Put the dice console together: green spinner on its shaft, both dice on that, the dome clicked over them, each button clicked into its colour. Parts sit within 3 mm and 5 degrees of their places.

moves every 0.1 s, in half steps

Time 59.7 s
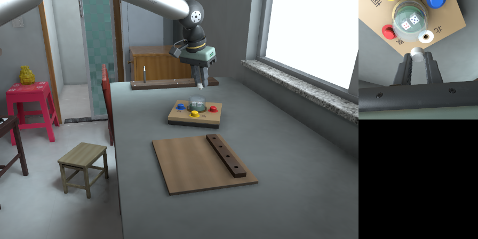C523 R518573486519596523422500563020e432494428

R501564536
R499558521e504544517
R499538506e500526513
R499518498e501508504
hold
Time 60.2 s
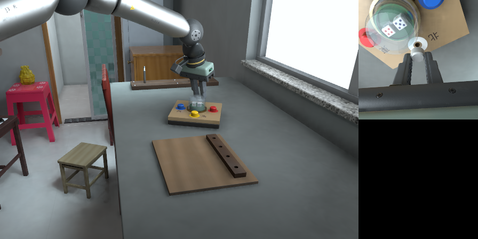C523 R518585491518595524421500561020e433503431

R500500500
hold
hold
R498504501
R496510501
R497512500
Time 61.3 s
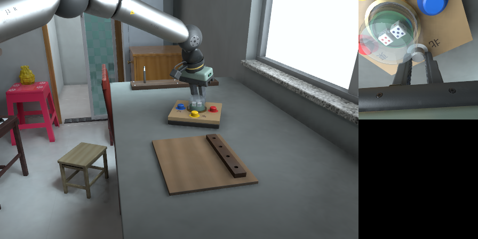C523 R517589491519595524421500561020e434505432

R498538501
hold
R498524501
R498514501
R498504501500500500500
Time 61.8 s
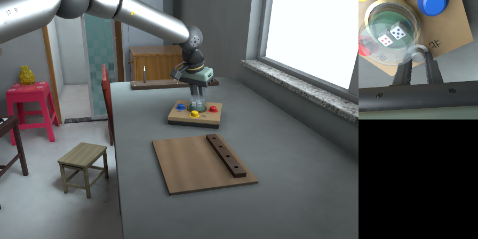C523 R517590491518595524421500561020e434505431

R498494501
R498492501
hold
hold
hold
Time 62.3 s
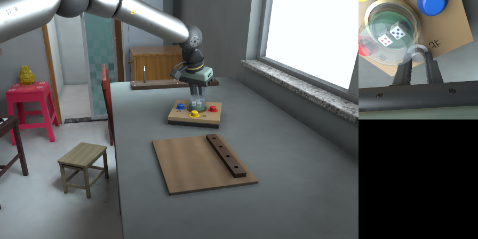C523 R517589491518595524421500561020e434504431

R500498500500500500510
R498498501500500500506
R499488498
R500472500
R500442500
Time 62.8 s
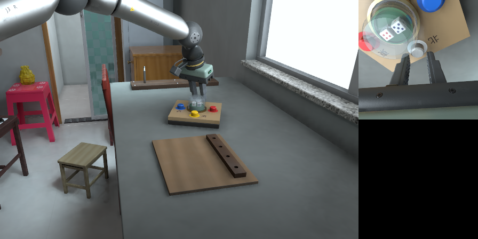C523 R517586491518595524421500561026e433502431

R497416497500500500534
R487406487
R474414475
R459432459e448420483
R448450449
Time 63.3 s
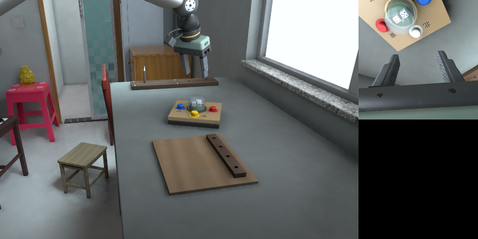C523 R511563486519595525421500561060e425485427

R457468457
R473482470
R487494487
hold
R500502500
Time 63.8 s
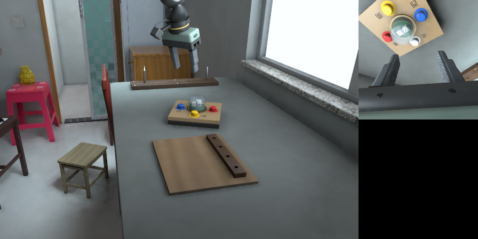C523 R504558479518595525421500561060e418475423

hold
hold
hold
hold
hold
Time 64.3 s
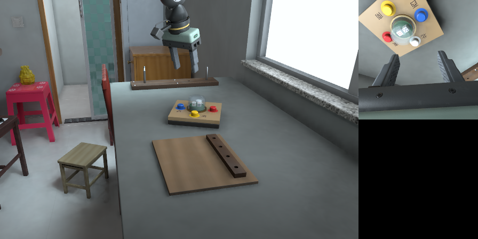C523 R504558479518595524421500561060e418475423

hold
hold
hold
hold
hold
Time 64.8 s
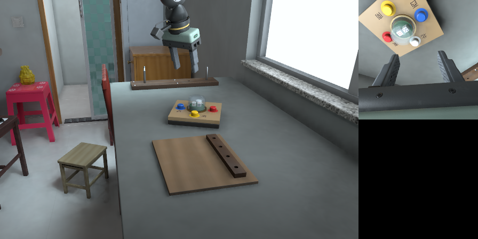C523 R504558479518595524421500561060e418475423

done
